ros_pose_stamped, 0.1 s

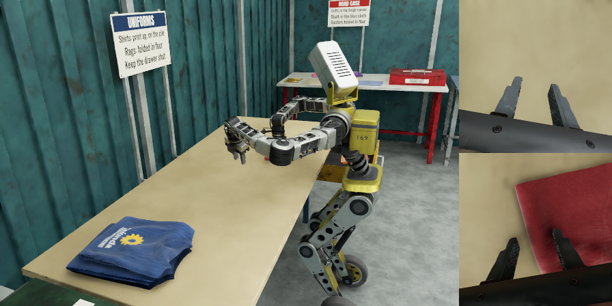R 364 -64 848, 1 -4 -100, 20 -98 5, 49. L 444 276 959, 5 -38 -92, -90 39 -21, 39. Base. Camera -182 1711 1620, 40 -84 -37, -91 -41 -5
right_pose: {position: {x: 0.3639, y: -0.0638, z: 0.8475}, orientation: {x: 0.995, y: 0.099, z: 0.003, w: 0.023}}
right_gripper: {position: 0.0491}
left_pose: {position: {x: 0.4436, y: 0.2765, z: 0.9593}, orientation: {x: 0.523, y: -0.830, z: 0.176, w: 0.081}}
left_gripper: {position: 0.0389}
base: {forward: 0.0000, left: 0.0000, turn_left: 0.000}

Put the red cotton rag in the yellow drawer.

right_pose: {position: {x: 0.3639, y: -0.0638, z: 0.8445}, orientation: {x: 0.995, y: 0.099, z: 0.003, w: 0.023}}
left_pose: {position: {x: 0.4435, y: 0.2765, z: 0.9591}, orientation: {x: 0.523, y: -0.830, z: 0.176, w: 0.081}}
base: {forward: -0.0001, left: 0.0000, turn_left: 0.000}
